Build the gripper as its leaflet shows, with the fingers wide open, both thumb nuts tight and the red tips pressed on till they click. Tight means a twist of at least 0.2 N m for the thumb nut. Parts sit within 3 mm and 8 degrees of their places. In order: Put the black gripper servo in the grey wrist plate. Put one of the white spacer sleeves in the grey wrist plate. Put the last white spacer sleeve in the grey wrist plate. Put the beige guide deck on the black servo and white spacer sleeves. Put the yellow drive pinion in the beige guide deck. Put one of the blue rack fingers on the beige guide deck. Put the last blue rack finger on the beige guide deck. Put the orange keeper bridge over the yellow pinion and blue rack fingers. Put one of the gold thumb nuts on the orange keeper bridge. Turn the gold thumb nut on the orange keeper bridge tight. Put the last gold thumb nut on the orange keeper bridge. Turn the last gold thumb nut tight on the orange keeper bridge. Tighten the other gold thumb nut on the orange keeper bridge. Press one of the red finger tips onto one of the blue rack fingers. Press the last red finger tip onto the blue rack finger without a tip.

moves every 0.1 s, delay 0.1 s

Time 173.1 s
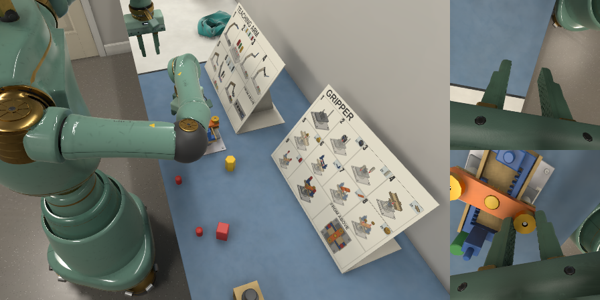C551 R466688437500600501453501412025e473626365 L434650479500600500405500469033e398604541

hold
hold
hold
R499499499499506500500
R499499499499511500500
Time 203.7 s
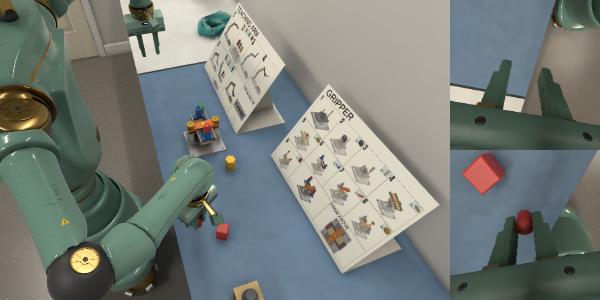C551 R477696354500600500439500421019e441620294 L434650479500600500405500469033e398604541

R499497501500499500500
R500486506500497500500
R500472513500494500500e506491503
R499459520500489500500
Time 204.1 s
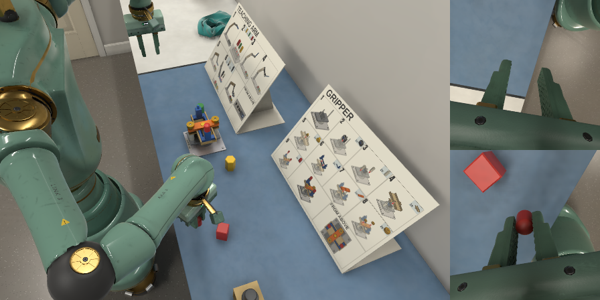C551 R476692356500600500441500419019e442618295 L434650479500600500405500469033e398604541

R499452526500486500500
R498453535500483500500
R498460544500480500500
R498472554500477501500
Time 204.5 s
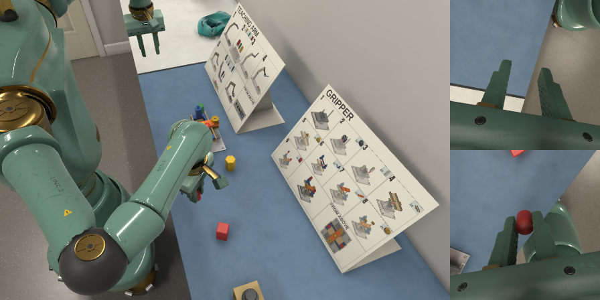C551 R476672371501600500464500407019e451614302 L434650479500600500405500469033e398604541

R497484560500476501500e541492549
R497493562501475500500
R497498563501475500500
R497500564501475500500
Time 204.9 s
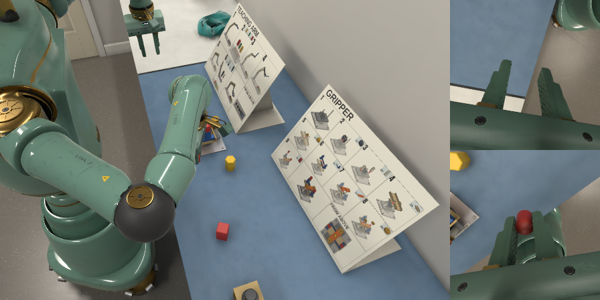C551 R475667393500600499494499400019e467611324 L434650479500600500405500469033e398604541

R497500564501475500500
R497500564502476500500
R497501563502476500500
R497503562501478499500
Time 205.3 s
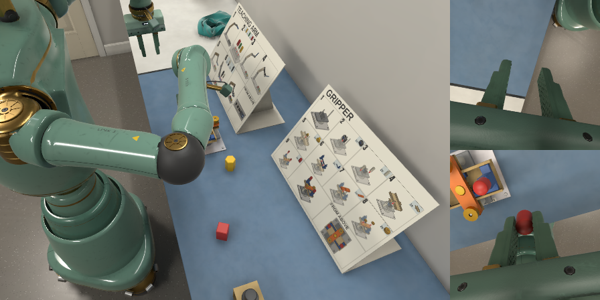C551 R473667423499600499534500406019e475610350 L434650479500600500405500469033e398604541

R497506561501480499500
R497510556501484499500
R498514547501487500500
R499515537502491500500
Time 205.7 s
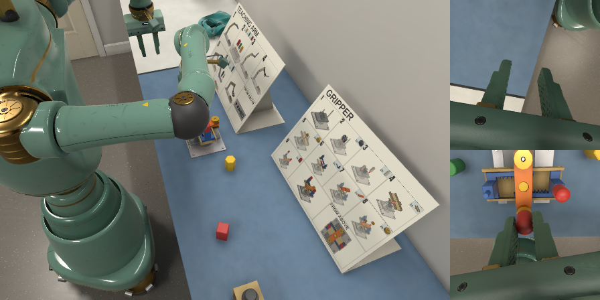C551 R472671446499600499556499417019e473611374 L434650479500600500405500469033e398604541

R500513527502494499500
R500508515501497499500
hold
hold
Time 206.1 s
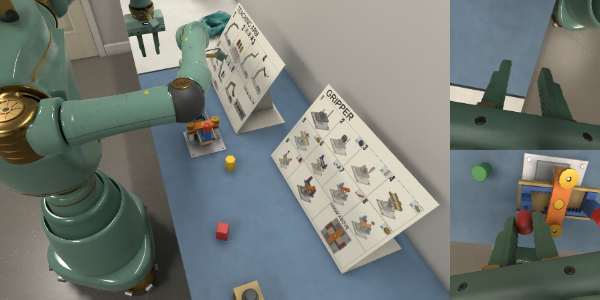C551 R472675454500600500561500421019e471613381 L434650479500600500405500469033e398604541

R500500499
R500500500
hold
hold
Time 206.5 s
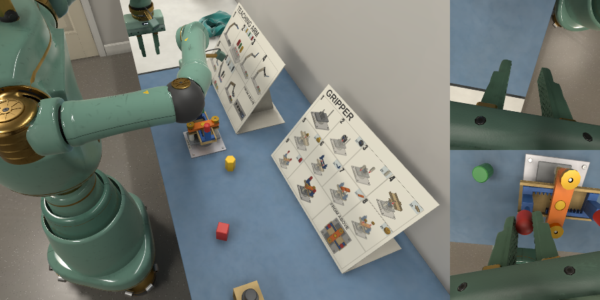C551 R472675454500600500561500420019e471613381 L434650479500600500405500469033e398604541

R500502499
R499504498
R499505497
R499505497
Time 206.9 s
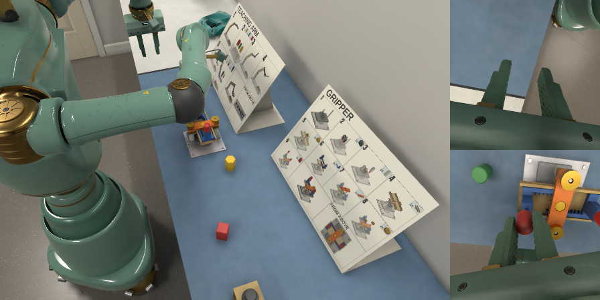C551 R472676453500600500561500420019e472614381 L434650479500600500405500469033e398604541

R500505498
R500505499
R500505500
R499505500
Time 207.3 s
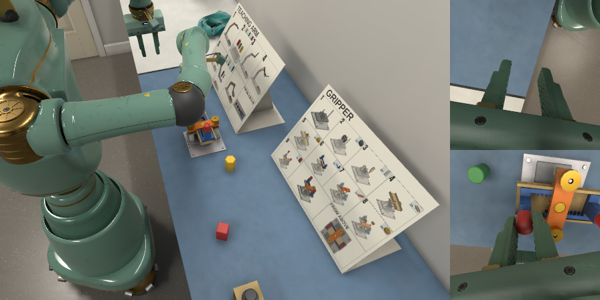C551 R472678453500600500561500420019e472615380 L434650479500600500405500469033e398604541

R499505500
R499505500
R500504500
hold
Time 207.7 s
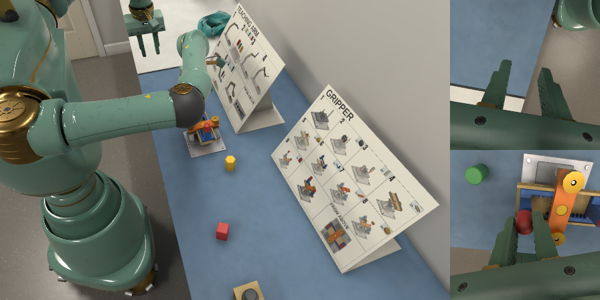C551 R472681453500600500561500420019e471617381 L434650479500600500405500469033e398604541

hold
hold
R499498500
R499497501
hold
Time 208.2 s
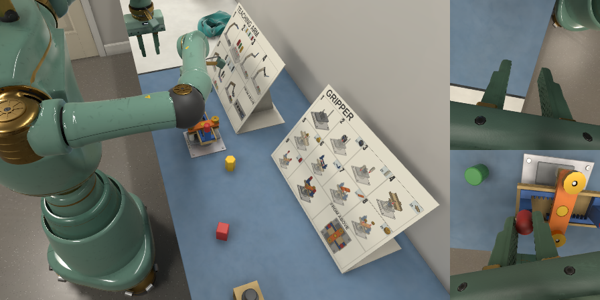C551 R472681453500600500561500420019e471617381 L434650479500600500405500469033e398604541

hold
R500502500
R500504499
R499505499
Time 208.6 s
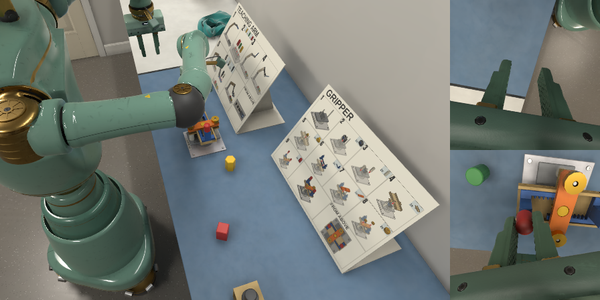C551 R472681453500600500561500420019e471617381 L434650479500600500405500469033e398604541

R499506499
R499506499
R499506499
R500504499
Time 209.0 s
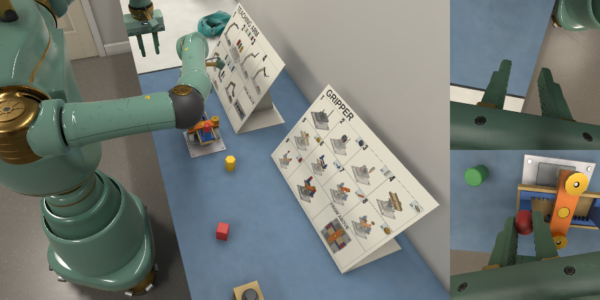C551 R472682453501600500561500420019e471618381 L434650479500600500405500469033e398604541

R500502499
hold
hold
R500500500
hold
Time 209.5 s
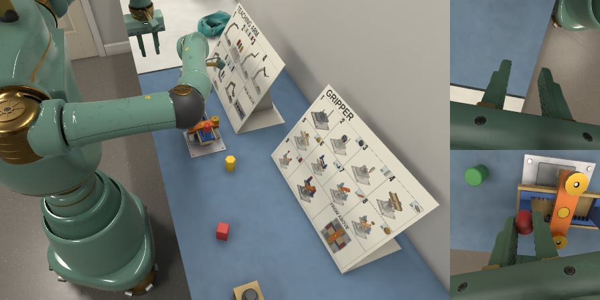C551 R472682453500600500561500420019e471617381 L434650479500600500405500469033e398604541

hold
hold
R500500499500500500515
R500500499500500500512
hold
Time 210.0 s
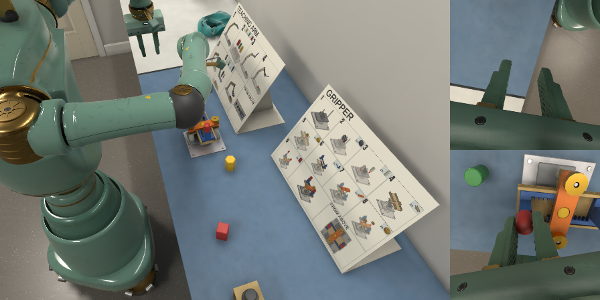C551 R472682453500600500561500420031e471617381 L434650479500600500405500469033e398604541

R499499500
hold
R499490500
R500477500
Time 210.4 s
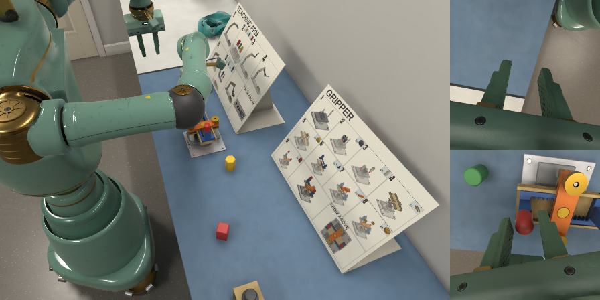C551 R472681453500600500561500420031e471617381 L434650479500600500405500469033e398604541

R508464498
R518456494500500500540
R525458492500500500540
R528462492500500500540
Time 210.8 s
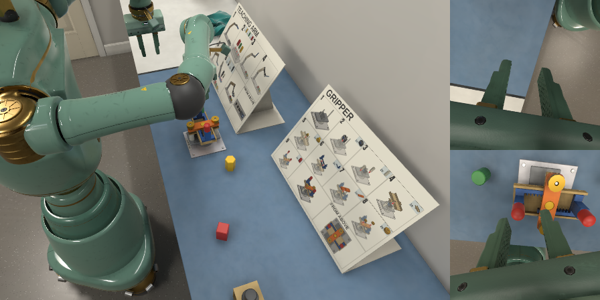C551 R480663450500600500561500420076e472606378 L434650479500600500405500469033e398604541

R525469493500500500513
R521476494
R513485496500500500500
R505493498
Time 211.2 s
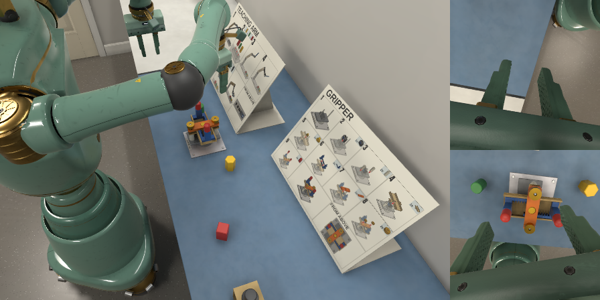C551 R487654448500600500561500420080e472599377 L434650479500600500405500469033e398604541

hold
hold
hold
hold
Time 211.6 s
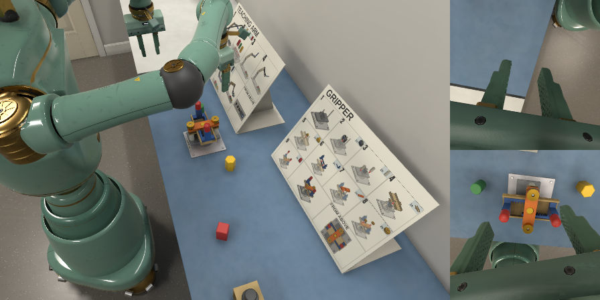C551 R487654448500600500561500420080e472599377 L434650479500600500405500469033e398604541

hold
hold
hold
hold
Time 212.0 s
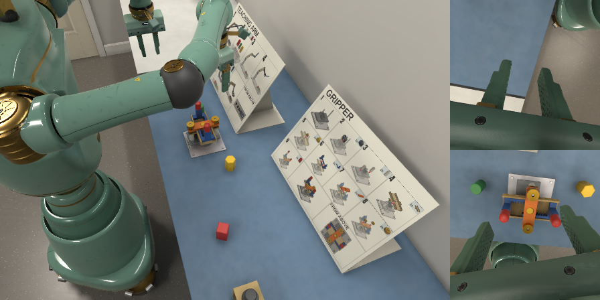C551 R487654448500600500561500420080e472599377 L434650479500600500405500469033e398604541

done
